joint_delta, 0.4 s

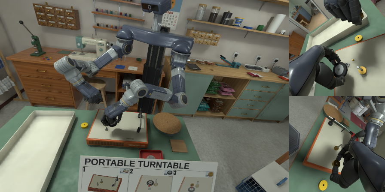R joints 26 65 -43 62 80 -106 -74, 540 -152 153, 1 0 -100, -19 98 0, 8, tips 18 30 107, 19 62 108, 7 45 63, -10 43 56, -22 42 51. L joints 15 59 -53 75 52 -73 -6, 584 -2 123, 1 -2 -100, -67 75 -2, 41, tips 15 -17 124, 24 -73 126, 6 -73 125, -10 -43 56, -22 -42 51. Torso joints 571. Base. Camera 1001 256 634, -80 -21 -56, -35 93 14

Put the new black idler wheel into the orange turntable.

R500500500501500500500492t500505498i501493496m500499500r500500500l501499501 L453492496443485550488485t501485497i499508499m500507498r500501500l501501501 B500500500
